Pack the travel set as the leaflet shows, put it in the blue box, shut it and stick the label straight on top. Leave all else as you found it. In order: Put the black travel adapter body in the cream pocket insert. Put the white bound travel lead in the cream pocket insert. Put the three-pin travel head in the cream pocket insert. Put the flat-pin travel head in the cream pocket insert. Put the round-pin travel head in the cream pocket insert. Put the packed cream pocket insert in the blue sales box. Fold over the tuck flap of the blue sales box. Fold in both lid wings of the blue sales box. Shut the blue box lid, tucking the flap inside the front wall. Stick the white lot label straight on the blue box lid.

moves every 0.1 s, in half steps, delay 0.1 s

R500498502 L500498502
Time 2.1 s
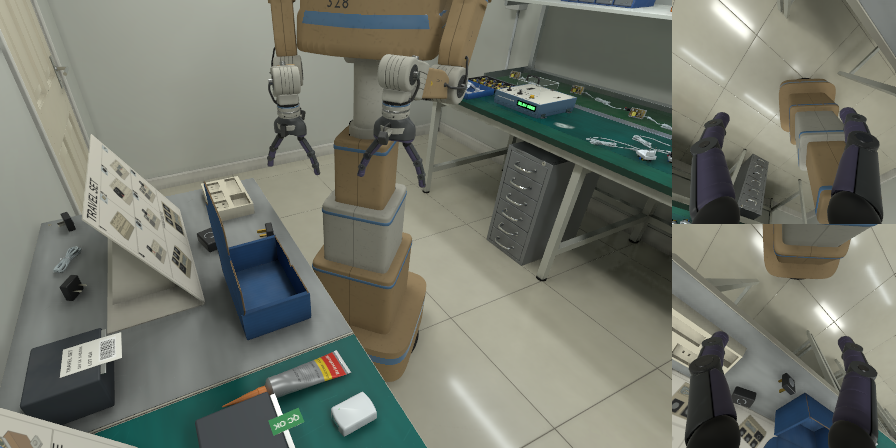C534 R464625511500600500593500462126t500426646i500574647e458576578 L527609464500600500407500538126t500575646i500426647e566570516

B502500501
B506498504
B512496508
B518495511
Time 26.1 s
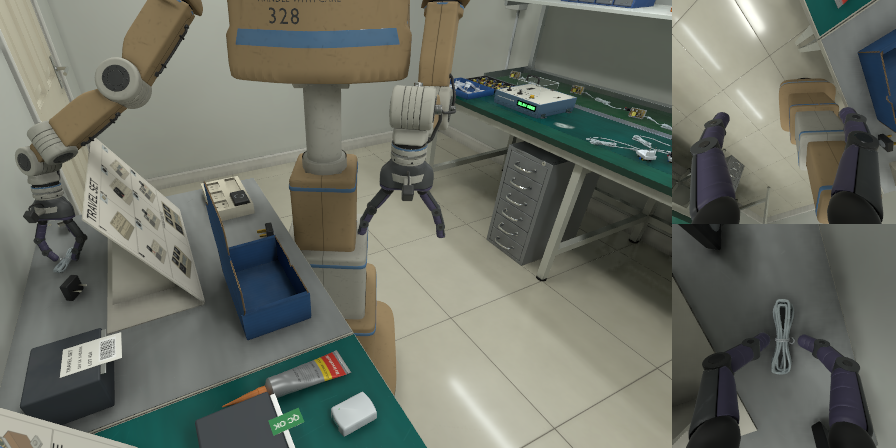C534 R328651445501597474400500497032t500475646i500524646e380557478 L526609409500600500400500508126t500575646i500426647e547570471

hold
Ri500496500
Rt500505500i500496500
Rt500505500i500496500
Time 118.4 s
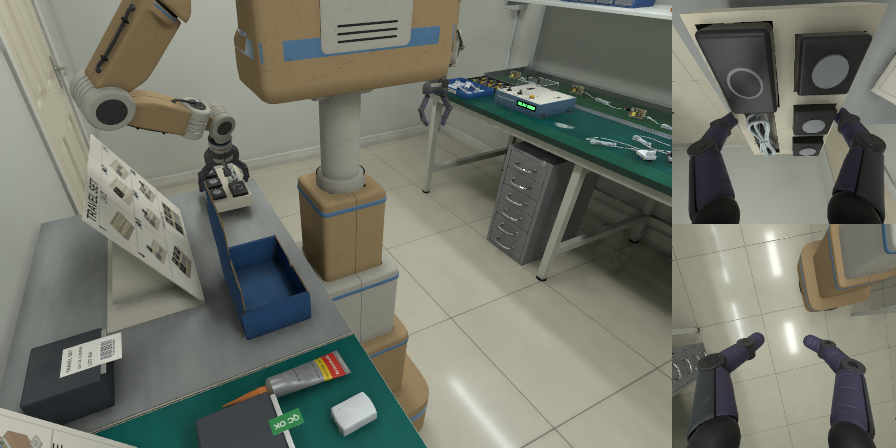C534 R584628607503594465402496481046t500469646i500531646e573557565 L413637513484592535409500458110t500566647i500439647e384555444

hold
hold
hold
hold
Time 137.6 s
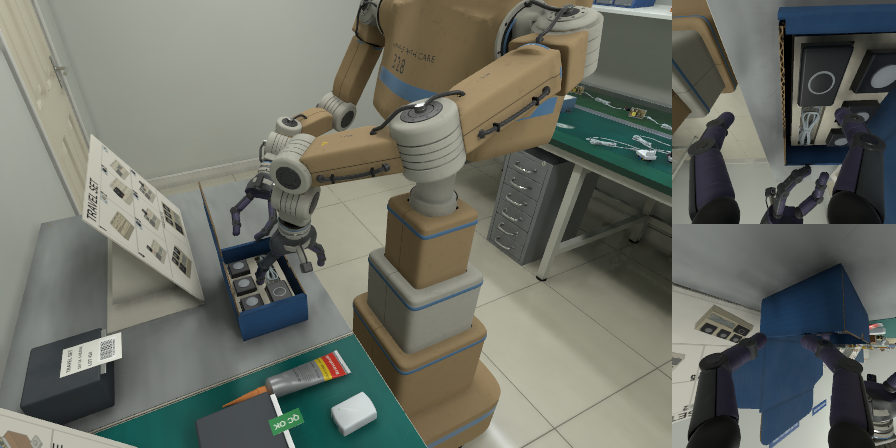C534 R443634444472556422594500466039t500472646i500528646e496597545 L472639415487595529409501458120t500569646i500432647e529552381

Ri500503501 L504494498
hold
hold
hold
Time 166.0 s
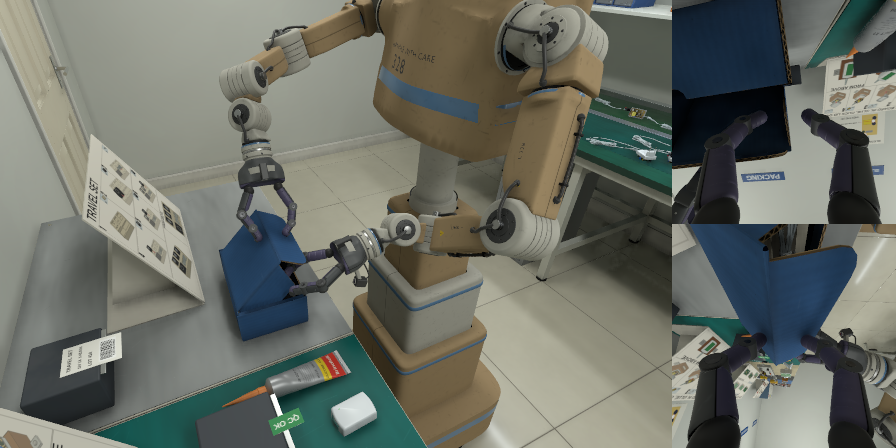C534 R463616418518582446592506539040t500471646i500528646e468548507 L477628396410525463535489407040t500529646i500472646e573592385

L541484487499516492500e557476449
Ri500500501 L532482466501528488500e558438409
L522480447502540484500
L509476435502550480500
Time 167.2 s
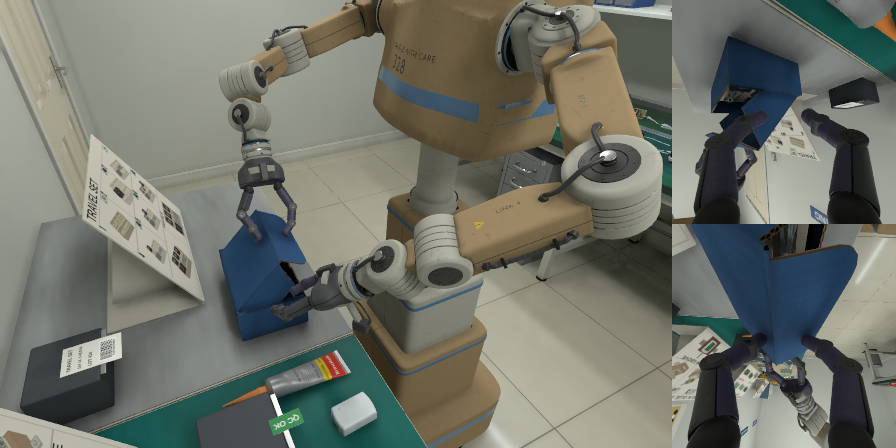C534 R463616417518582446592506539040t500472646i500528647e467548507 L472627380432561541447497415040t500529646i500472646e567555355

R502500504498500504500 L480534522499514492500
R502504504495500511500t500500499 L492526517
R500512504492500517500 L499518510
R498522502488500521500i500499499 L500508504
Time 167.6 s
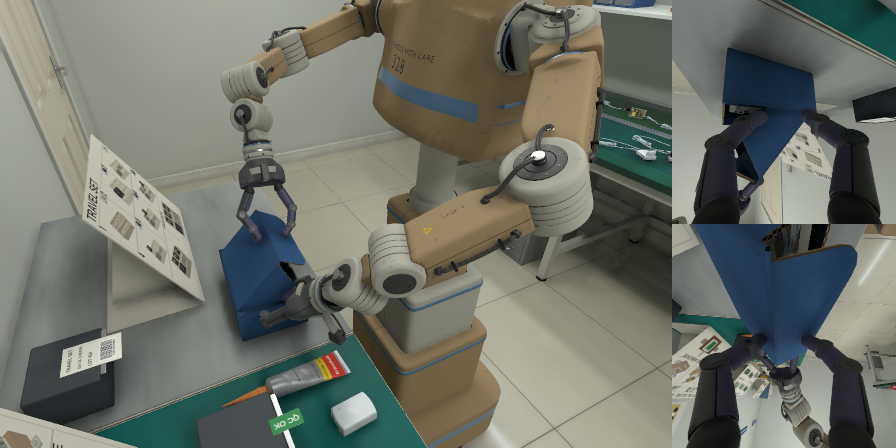C534 R463616417514582444592511538040t500472646i500528647e466551510 L468634384439564547439500421040t500529646i500472646e560558359

R494528499488500521500 L500506504
R492534499492500519500 Li500500501
R492534499494500517500t500499501
R498534502492500519500t500503500i500493499
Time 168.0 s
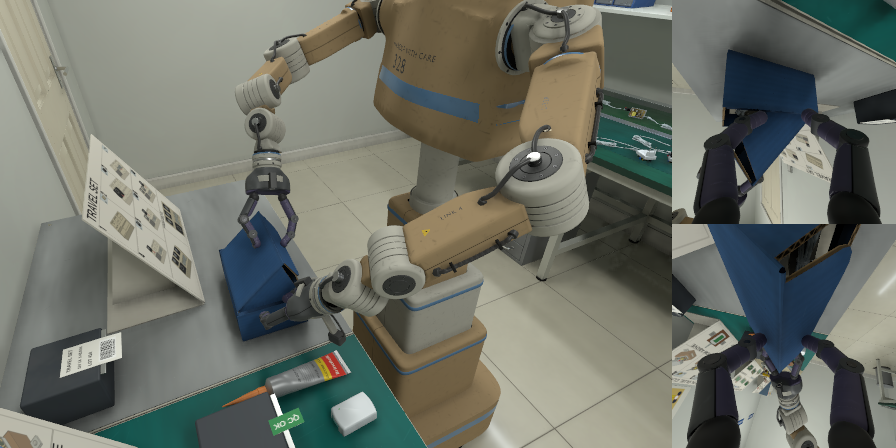C534 R461622417503579439589527538041t500471645i500529646e466556514 L468635384439564547439500421040t500529646i500472646e559558359

R507532507490500519500t500505499i500491498
R513530511492500517500i500491499
R515528510496502515500 Li500499502
R513522511497502508500
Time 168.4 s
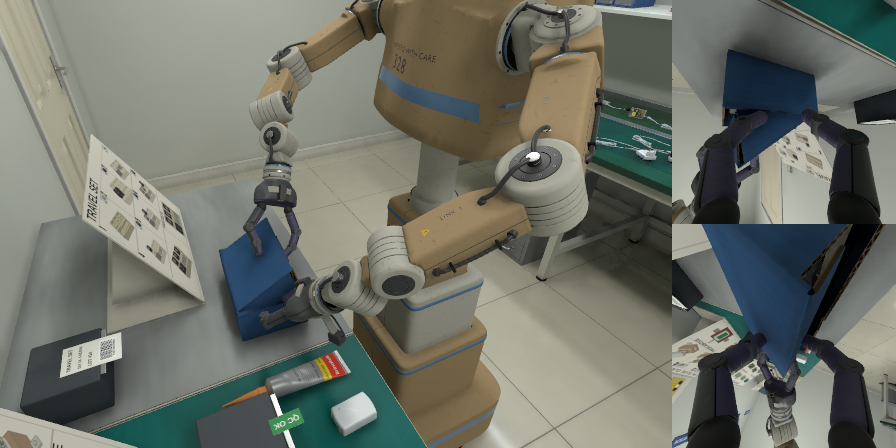C534 R463629417493575434584540536040t500471646i500528646e467563518 L468635384439564547439500421040t500529646i500472646e559558359

R509514509
Ri500493499 L502506502
R503502506500500500500t500507499
hold
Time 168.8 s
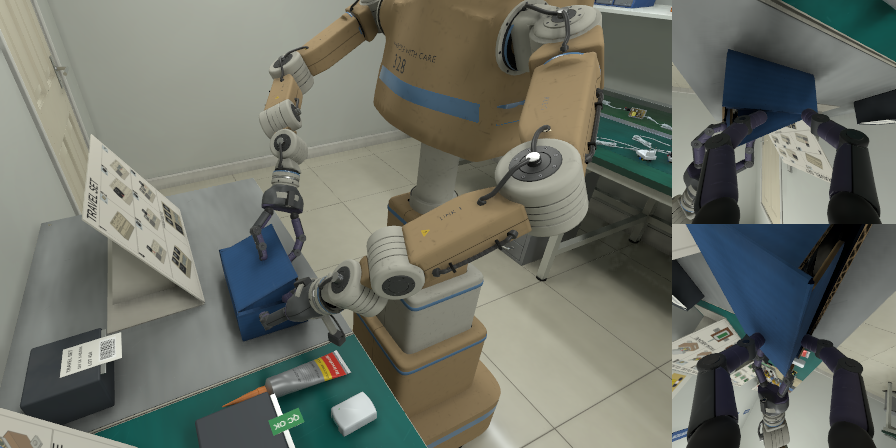C534 R464631418490574433584542535042t500470646i500528646e467564519 L468634384439564547439500421041t500529646i500472647e559558359

hold
R505502506500500502500t500505499i500496499
R511506509t500501500i500499500
R517512512500500504500t500499500i500501500
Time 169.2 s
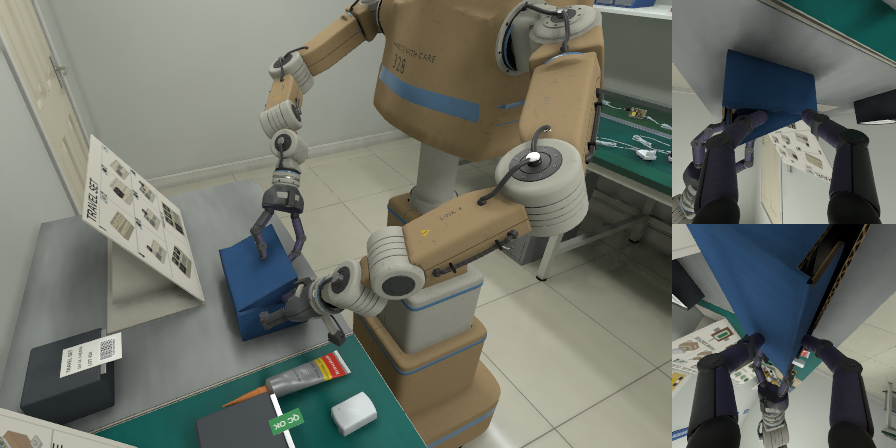C534 R465631418490574433583544535043t500469646i500528647e467565520 L468634384439564547439501421041t500529646i500472647e559558359

R522516514499500506500
R521522512
R517524510498498502500
R511524507t500505499
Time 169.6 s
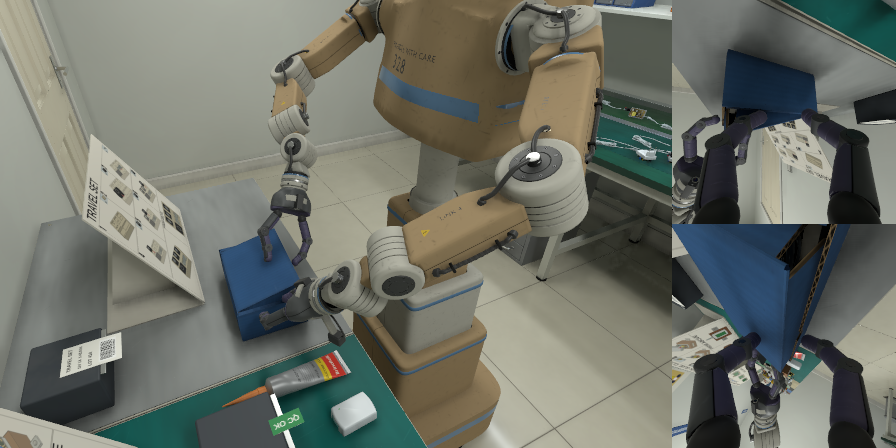C534 R468635420487573433582546534048t500464647i500528647e469568521 L468634384439564547439500421040t500529646i500472647e559558359

R507522505500500500500t500506499
R504518504t500506499
R502512504t500506499
R502506504t500506499
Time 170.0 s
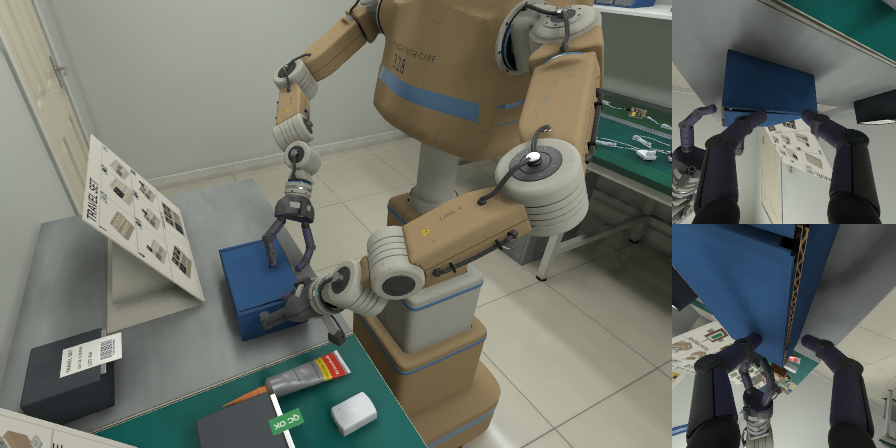C534 R469639420487572432581547535046t500466646i500529647e470570521 L468634384439564547439500421041t500529646i500472647e559558359

hold
hold
Rt500505499
R502496504t500508500i500495500 L502504502t500495500i500505501
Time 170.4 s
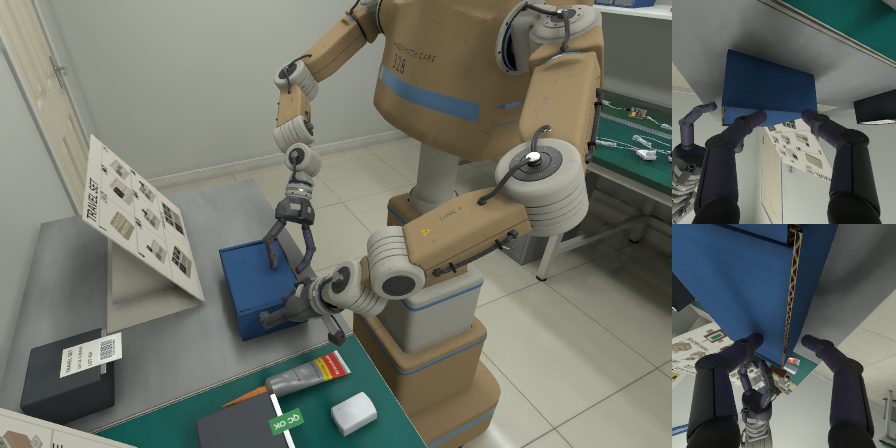C534 R469639420487572432581547534044t500468646i500529647e470570521 L468634384439564547439500421041t500529646i500472647e559558359

R502478504t500512500 L502488504i500505500
R504452504i500495500 L500466504t500495500i500506500
R507420505t500505500i500495500 L498432504t500495500i500506499
R509400507i500495499 L502414504t500497499
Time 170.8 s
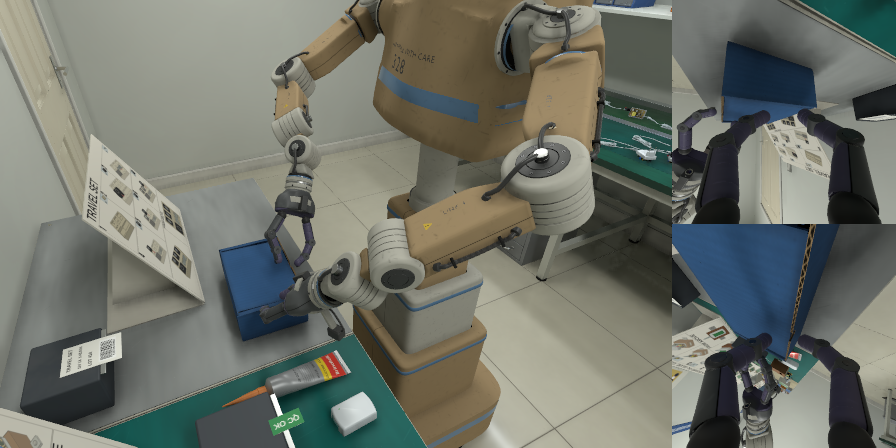C534 R470630420487573432581547534028t500479646i500523647e467566523 L468628384439564546439500420029t500523646i500477647e561554357

R509406505t500507498i500487497 L502420504500500500500t500492497i500513496e508454483
R504434504t500503499i500496499 L502444504t500497499i500505499
R502464502t500507498i500491497 L500468504t500492498i500511496
Rt500496502i500505502 Lt500501501i500500501
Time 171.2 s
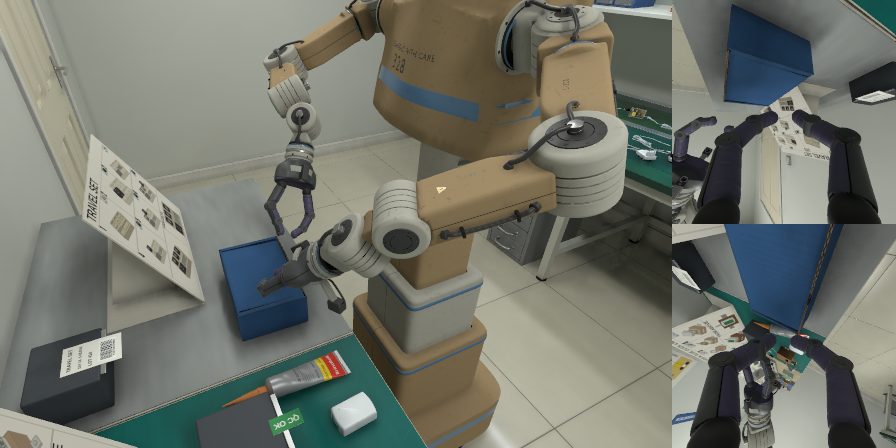C534 R471616421487573432581547535015t500483645i500515645e464560523 L468616384439564546440500420015t500517644i500486645e564547354

Lt500503502i500495502
hold
Rt500498500
Ri500501500 B504495504
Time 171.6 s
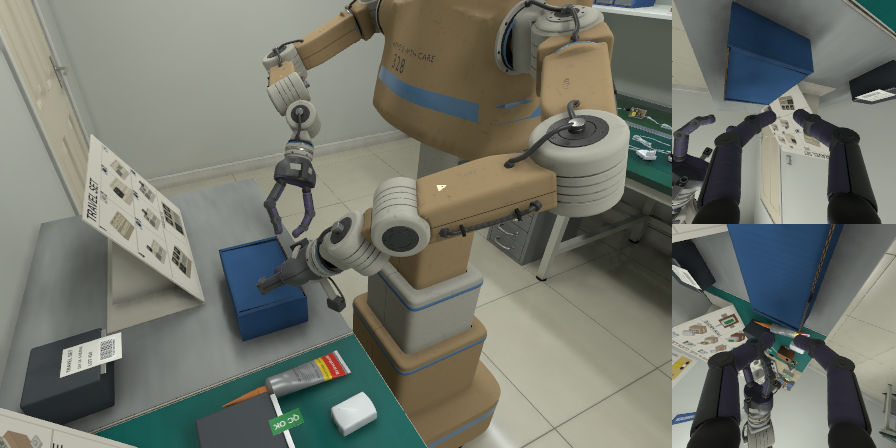C534 R471616421487573433581547535024t500479646i500520647e464560522 L468616384439564546439500420021t500519646i500482646e564547354

B511486510
B519477516
B525469522
B532461528
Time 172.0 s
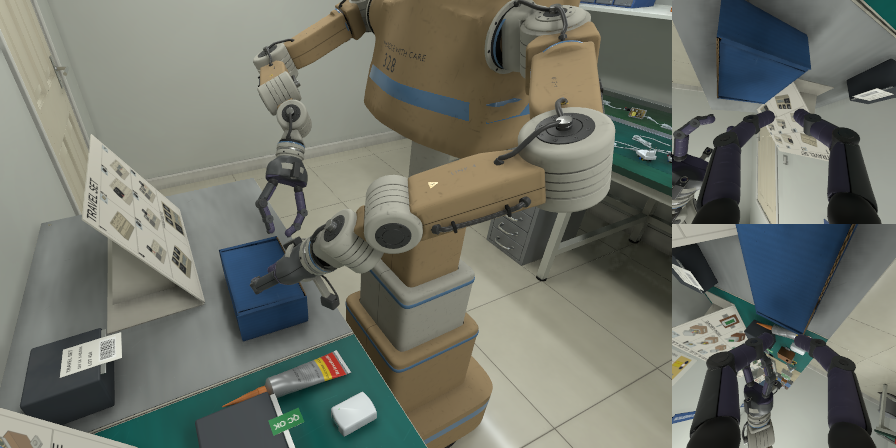C534 R463616422490573432580547538024t500479646i500520647e452560523 L462616385437564544443500418022t500520646i500481646e558547359

B536456531
B540453534
R502496502 B541451535
B540452534
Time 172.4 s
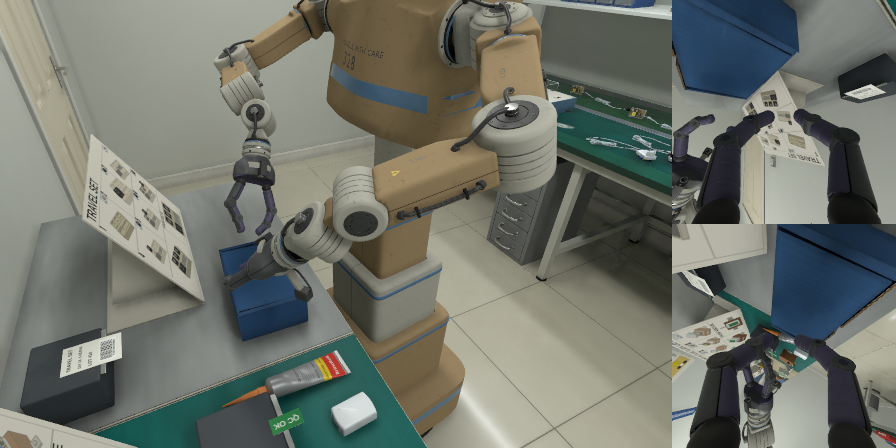C534 R446616423497573431576547546024t500479646i500520647e425560522 L449616386433564537451500413022t500520646i500481646e548547370

B538455532
B533461528
B528467524
B521474519
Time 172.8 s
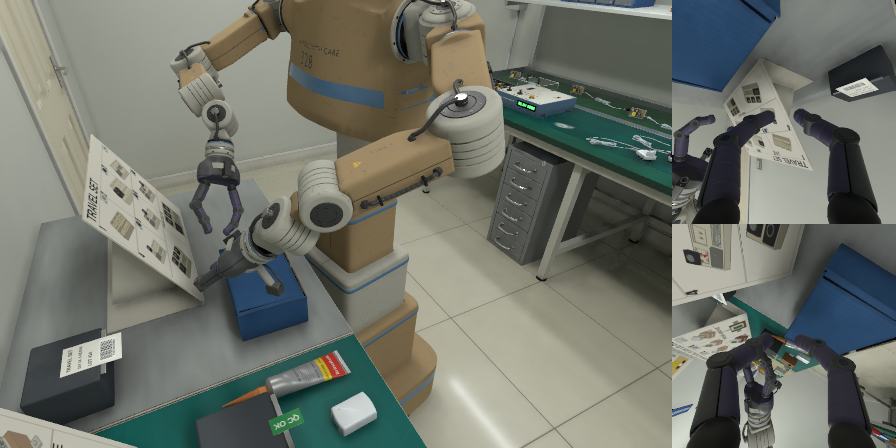C534 R432616422503573431571547552024t500479646i500520647e402560519 L437616386430565531459500409022t500520646i500481646e538547378

B513483512
B506492505
hold
hold
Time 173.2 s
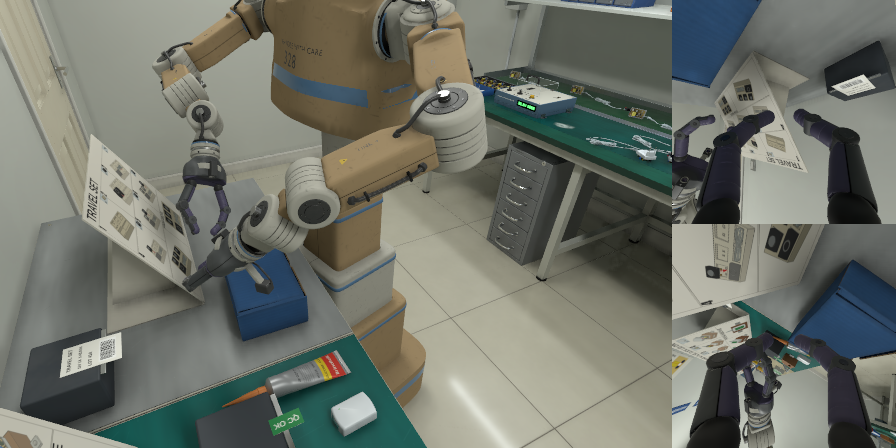C534 R428616422504573431570547554024t500479646i500520647e396560518 L435616386429564530461500408022t500520646i500481646e535547380

hold
hold
hold
hold
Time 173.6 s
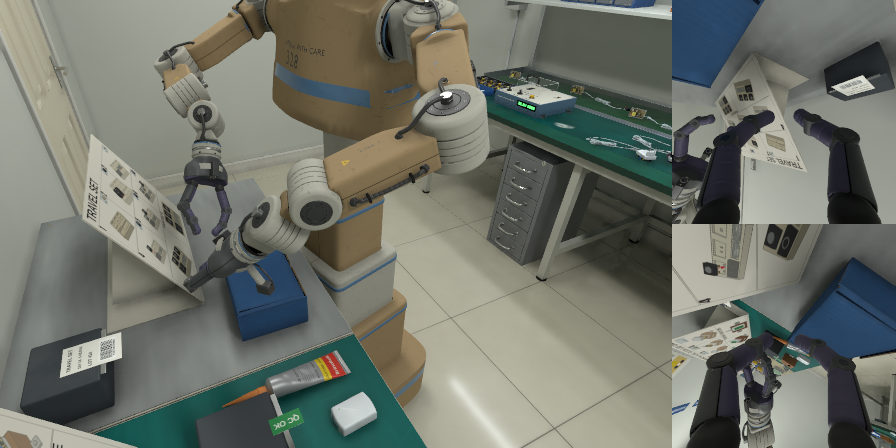C534 R428616422504573431570547554024t500479646i500520647e396560518 L435616386430564530461500408022t500520646i500481646e535547380

hold
hold
L498500502504496500500
L494502501508490501500
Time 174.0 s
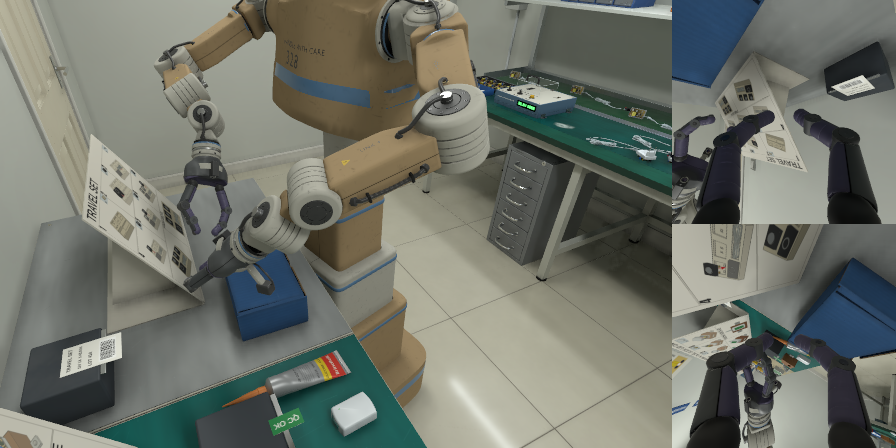C534 R428616422504573431570547554024t500479646i500520647e396560518 L435616386429564530462501408022t500520646i500481646e535547380

L492504499514482502500
L492506499522476502500
L490510497528468503500
L487510495533464504500
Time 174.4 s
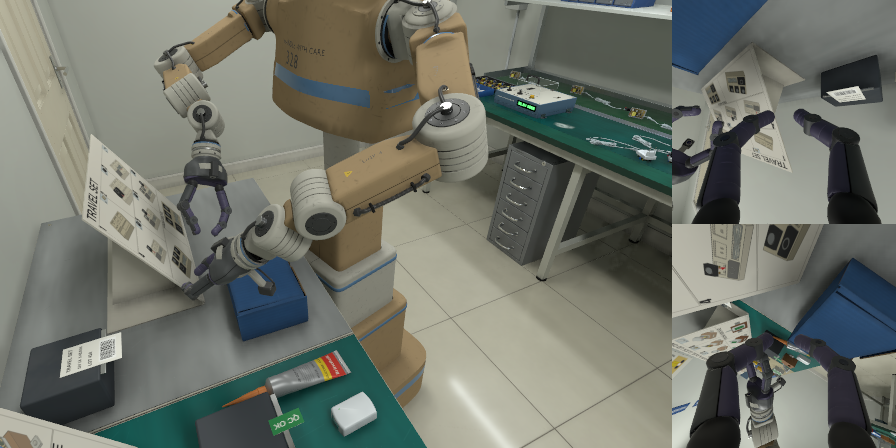C534 R428616422504573431570547554024t500479646i500520647e396560518 L432618385424559527478516404022t500520646i500481646e536552381

L487510495537458506500
L488508497541456505500
L488506497541454505500
L487506495539454506500
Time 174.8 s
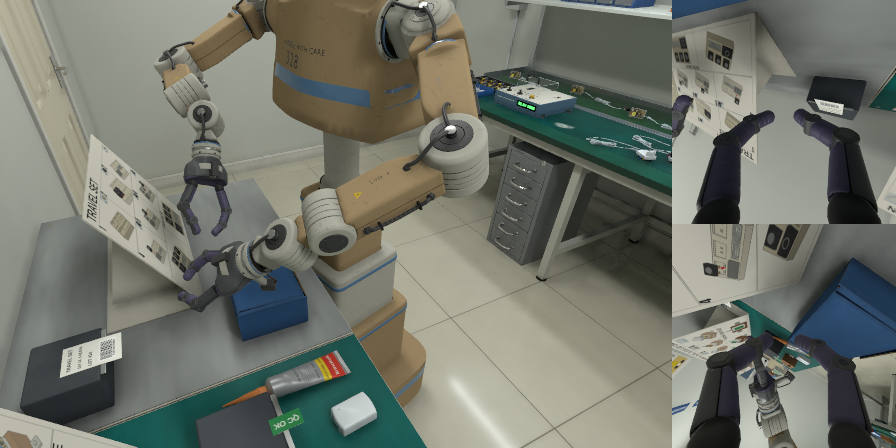C534 R428616422504573431570547554024t500479646i500520647e396560518 L429620383415550517507543410022t500520646i500481646e539560384

L485506496539452508500
L485508494537454508500
L483510492539454508500
L483512490537454508500
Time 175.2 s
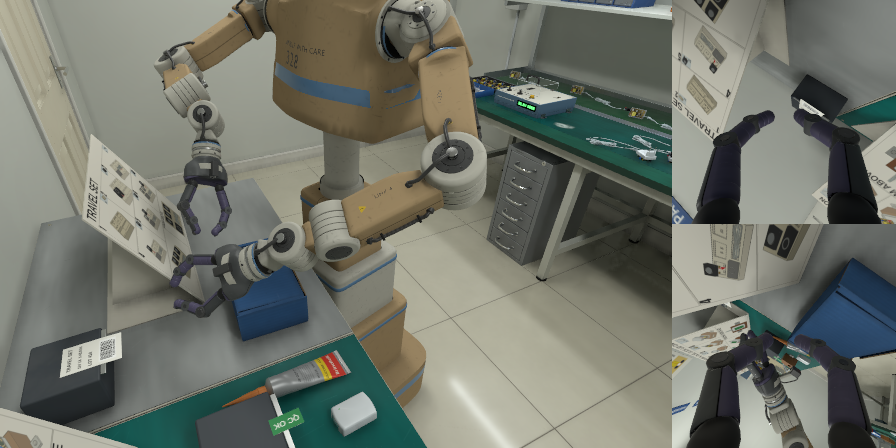C534 R428616422504573431570547554024t500479646i500520647e396560518 L426622380410543500532567434022t500520646i500481646e540568389

L481516490537454510500
L477518489539454510500
L474520485539454510500e465536530
L472522483539454510500
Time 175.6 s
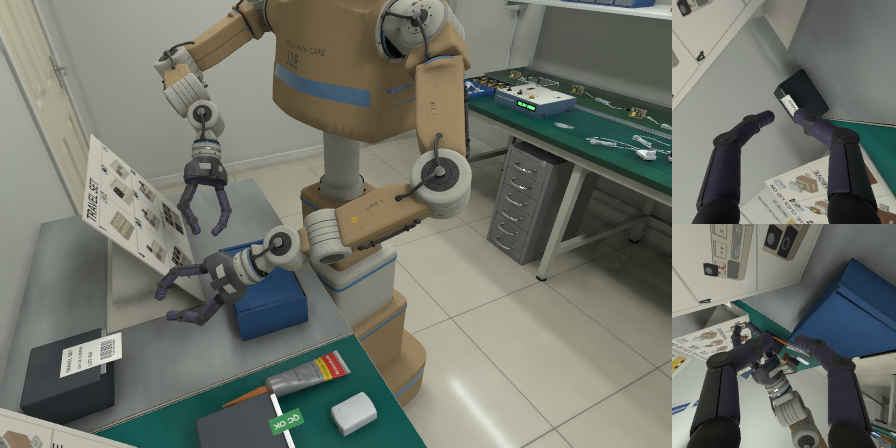C534 R428616422504573431570547554024t500479646i500520647e396560518 L421627376410540481544585470022t500520646i500481646e536577395

L474522483537456508500
L474524483535458508500
L476520487529466507500
L481514488523472505500
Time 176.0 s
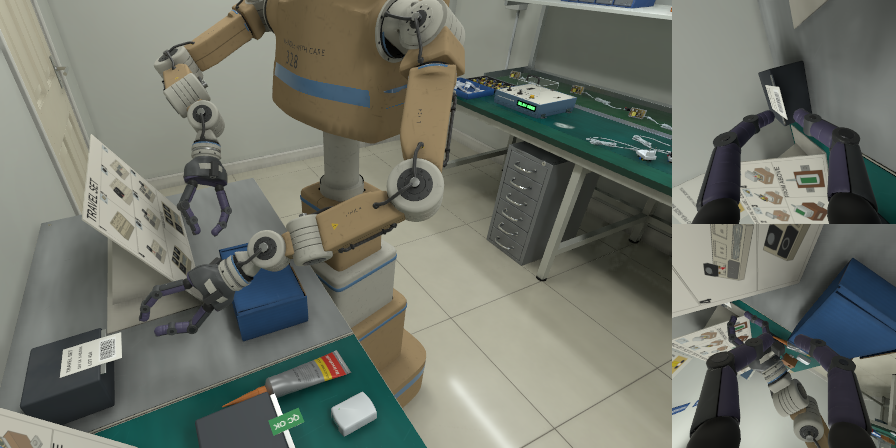C534 R428616422504573431570547554024t500479646i500520647e397560518 L415632372416542466542590506022t500520646i500481646e528583402

L487510491516480502500
L492506497512486503500
hold
hold
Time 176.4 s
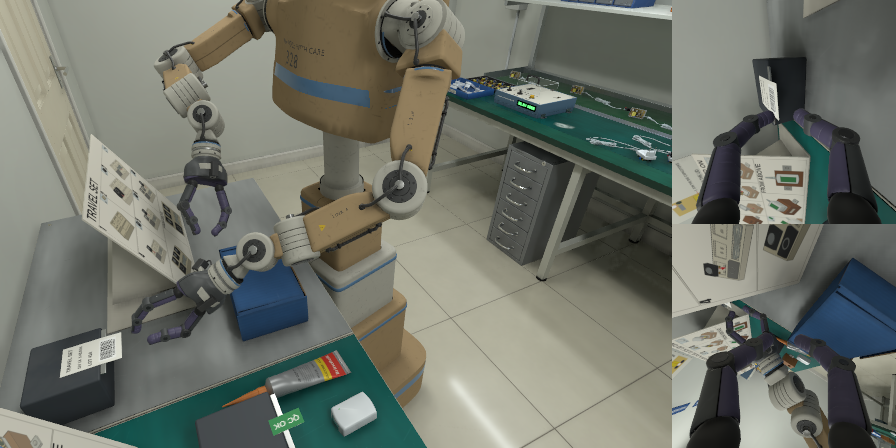C534 R428616422504573431570547554024t500479646i500520647e397560518 L413635370419544462539590519022t500520646i500481646e524585405

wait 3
L500496502
L498494500
hold
hold
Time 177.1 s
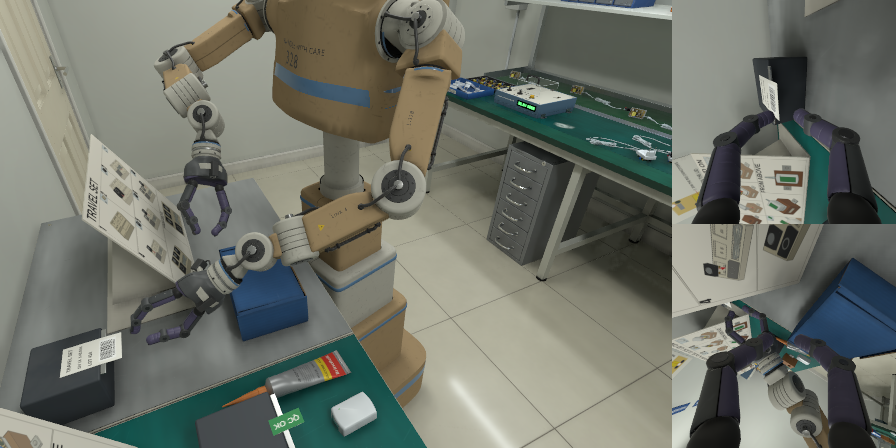C534 R428616422504573431570547554024t500479646i500520647e397560518 L413634370419544461539590519022t500520646i500481646e523585405

hold
L496498500
L488500497
L477502495
L473504491
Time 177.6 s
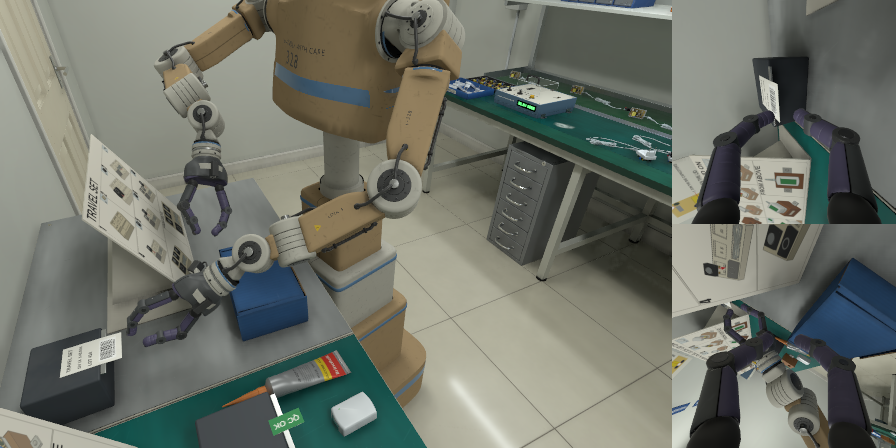C534 R428616422504573431570547554024t500479646i500520647e397560518 L410635368419544461539590519022t500520646i500481646e519584406

L473502491
L473498491
L481498494
L488496497
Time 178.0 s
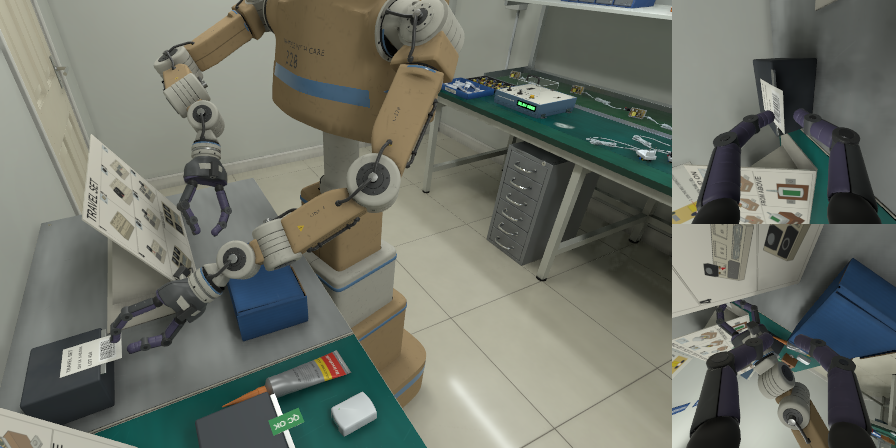C534 R428616422504573431570547554024t500479646i500520647e397560518 L404636366419543461539590519022t500520646i500481646e511582408

hold
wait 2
L502496502
Lt500494500i500505500
hold
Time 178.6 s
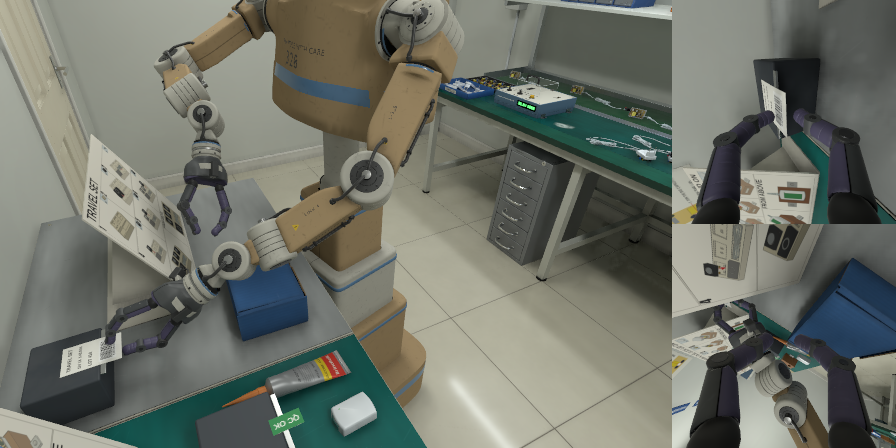C534 R428616422504573431570547554024t500479646i500520647e397560518 L404636366419544461539590519022t500520646i500481646e510582409

Lt500494500
Lt500494500i500505500
Lt500494500i500505500
Lt500494500i500505500
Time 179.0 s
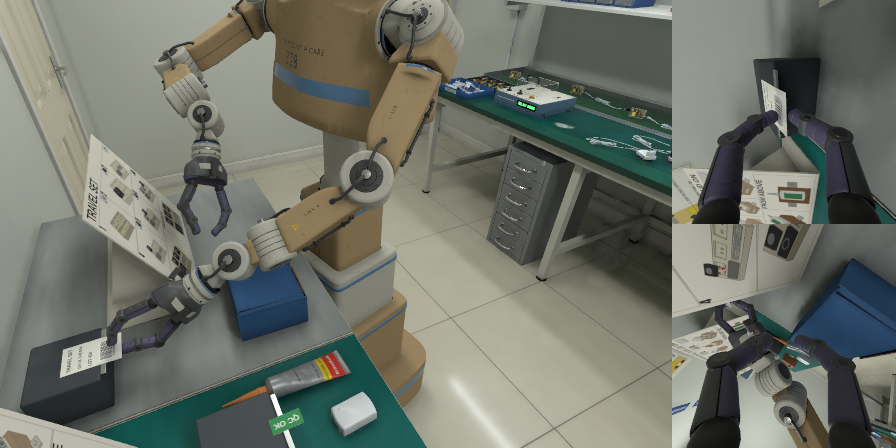C534 R428616422504573431570547554024t500479646i500520647e397560518 L403636366419544461539590519008t500512646i500487647e510582409

Lt500494500i500505500
Li500505500
Lt500499499i500501499
Lt500496498i500506497
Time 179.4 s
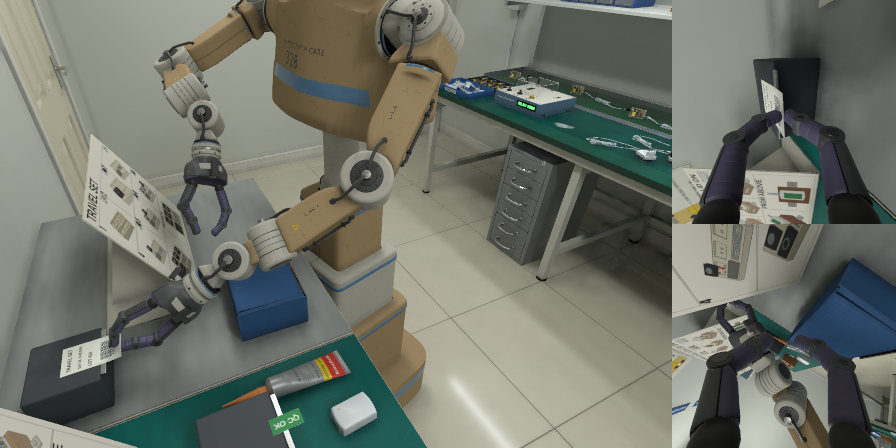C534 R428616422504573431570547554024t500479646i500520647e397560518 L404636366419544461539590519000t500506647i500490647e510582409

Lt500493496i500511495
Lt500491495i500513494
Lt500492496
L502494504t500492496
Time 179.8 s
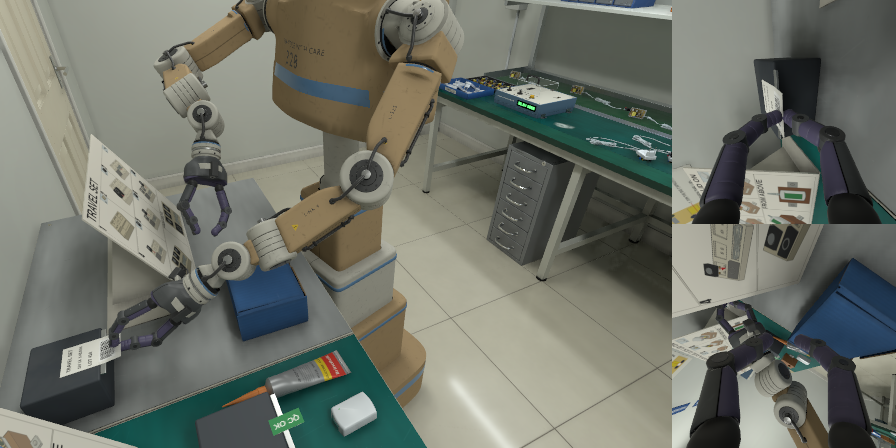C534 R428616422504573431570547554024t500479646i500520647e397560518 L403636366419544461539590519000t500505646i500491646e510582409

L507484507
L515472510
L528458517498498502500
L539444526499498506500
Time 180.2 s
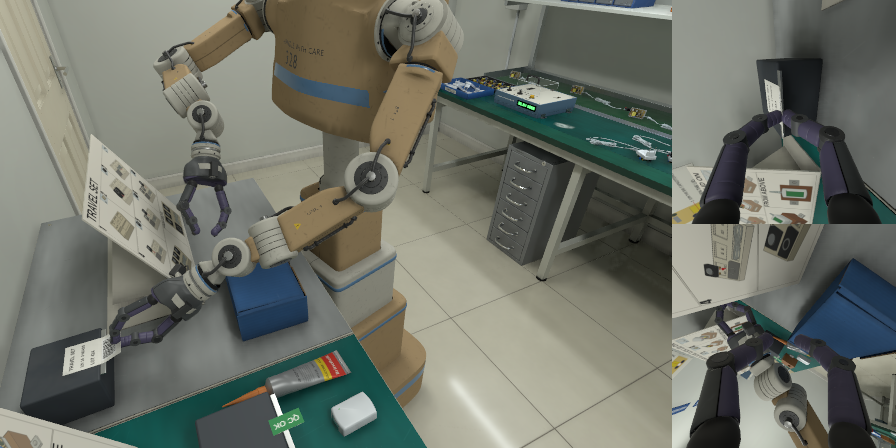C534 R428616422504573431570547554024t500479646i500520647e396560518 L405633367419544461539590519000t500504645i500492646e517583406

L551436539497498508500e574506478
L564434549497498510500e583506483
L577442562497498512500e590510494
L588454571496498515500e589512506
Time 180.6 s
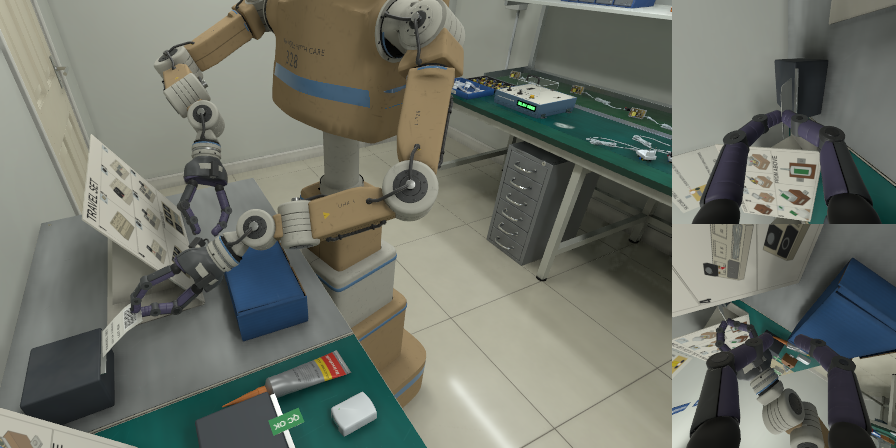C534 R428616422504573431570547554024t500479646i500520647e397560518 L417620375417538459534592518000t500504645i500492646e535585402

L595470578495498513500e586512514
L597484580497500508500e583510521
R504500502499504494500 L594500580498502504500e575508526
R512504501500506484500 L592512582500504500500
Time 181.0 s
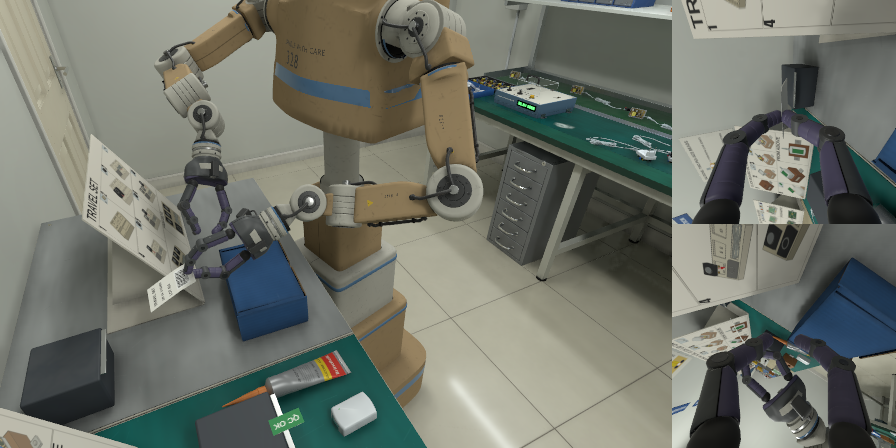C534 R429616422504573431570546554024t500479646i500520647e397560518 L438615391415533459528595517000t500504645i500492646e554586406

R524512499501512474500 L586518583501504494500
R534516498500516464500 L577520580501506490500
R538518498502518460500 L565520573501506488500
R536518498502516460500 L551516561501504490500
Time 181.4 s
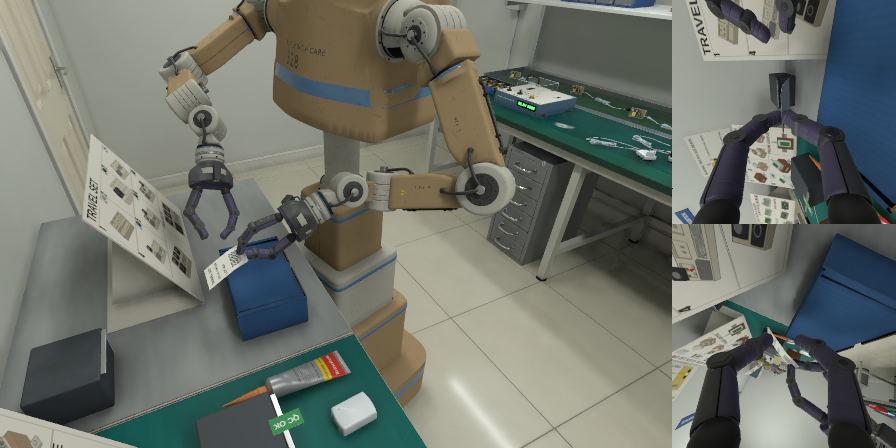C534 R434619421514571431584529546024t500479646i500520647e400566519 L456619408415538463534592517000t500504645i500492646e567587413

R528514499501512470500 L537510544501502492500
R518508500500510480500 L526504531501502492500
R508502501499506490500 L514500517
hold
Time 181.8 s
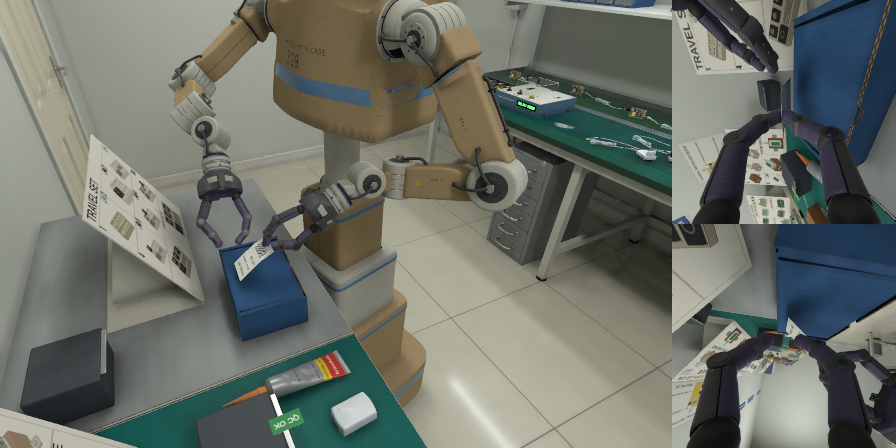C534 R440622420521568430592511539024t500479646i500520647e402571521 L463621416417544465540590518000t500504645i500492646e570587416

hold
hold
hold
L500498504
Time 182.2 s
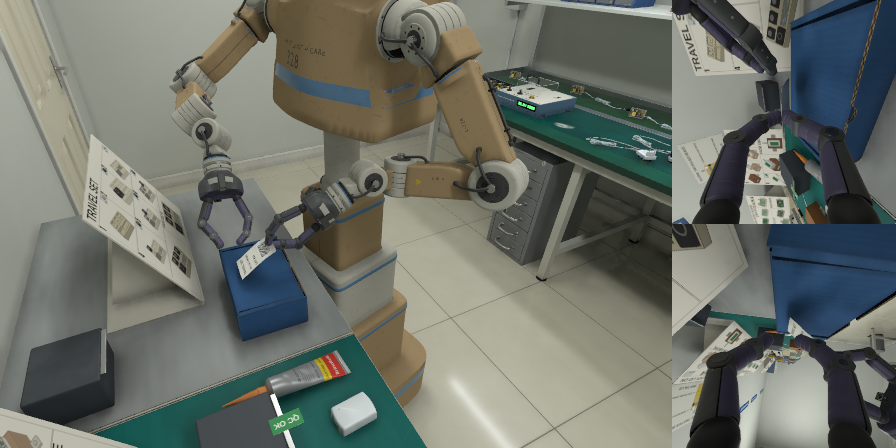C534 R440622420521568430592511538024t500479646i500520647e402571521 L463621416417544465540590517000t500504645i500492646e570587417

hold
L498500504
hold
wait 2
R502500498 L500500502
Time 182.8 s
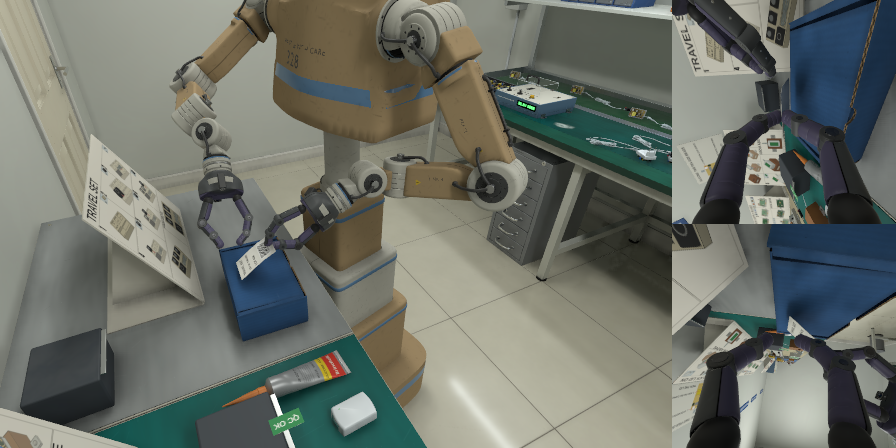C534 R440622420521568430592511538024t500479646i500520647e402571521 L463622417417544465540590517000t500504645i500492646e570587417

R505506493 L500506502498502500500
R506512485 L502514502
R508516479 L502518502
R509518477 L500516502502500496500
